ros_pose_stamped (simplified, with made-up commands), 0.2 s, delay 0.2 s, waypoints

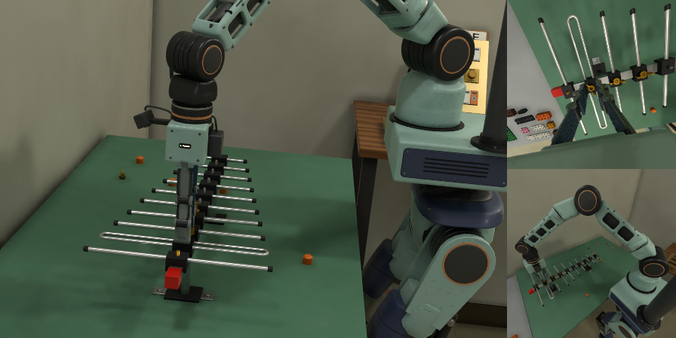R 451 404 139, 1 0 -100, 0 -100 0, 21. Base. Camera 274 1578 658, 6 -94 -33, -99 -9 8
pose: {position: {x: 0.4508, y: 0.4042, z: 0.1386}, orientation: {x: 1.000, y: -0.001, z: 0.006, w: 0.001}}
gripper: {position: 0.0214}
base: {forward: 0.0000, left: 0.0000, turn_left: 0.000}

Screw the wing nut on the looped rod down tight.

pose: {position: {x: 0.4488, y: 0.4197, z: 0.1558}, orientation: {x: 1.000, y: 0.003, z: 0.002, w: 0.000}}
gripper: {position: 0.0016}
base: {forward: 0.0000, left: -0.0003, turn_left: 0.000}
